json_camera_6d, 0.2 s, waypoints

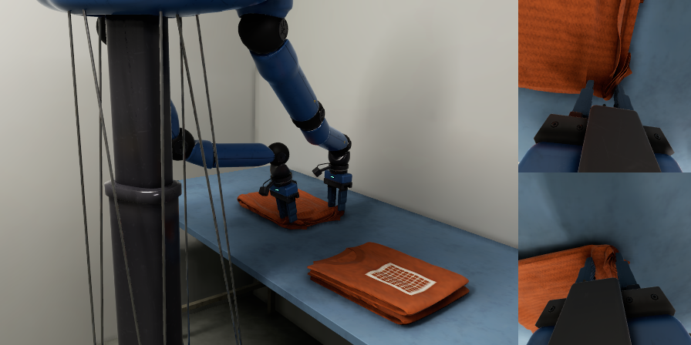R 276 117 1873, -1 97 26, 57 22 -79, 40. L 97 145 1751, 17 91 38, 57 22 -79, 40. Base. Camera 1435, 1 -97 -26
{"right": {"position": [0.276, 0.117, 1.873], "rotation": [0.821, -0.137, 0.554, 0.571, 0.216, -0.792], "gripper": 0.040}, "left": {"position": [0.097, 0.145, 1.751], "rotation": [0.803, -0.353, 0.480, 0.570, 0.221, -0.791], "gripper": 0.040}, "base": [0.000, 0.000, 0.000]}

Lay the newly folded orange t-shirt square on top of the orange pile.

{"right": {"position": [0.277, 0.117, 1.873], "rotation": [0.821, -0.137, 0.555, 0.571, 0.230, -0.788], "gripper": 0.040}, "left": {"position": [0.099, 0.145, 1.749], "rotation": [0.805, -0.344, 0.483, 0.570, 0.226, -0.790], "gripper": 0.040}, "base": [0.000, 0.000, 0.000]}
